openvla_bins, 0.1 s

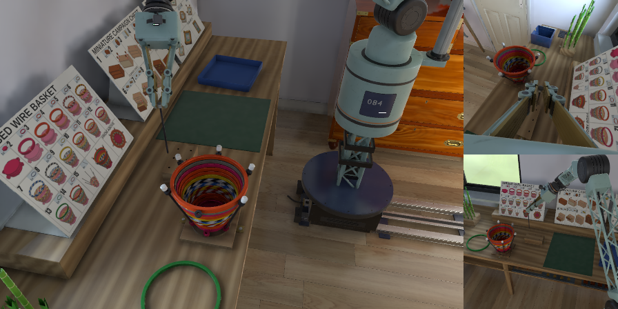R -205 -156 1021, 3 100 -7, -100 2 -2, 13. Base. Camera 859, 0 -75 -66

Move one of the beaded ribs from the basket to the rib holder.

128 134 134 128 128 128 0 128 128 128
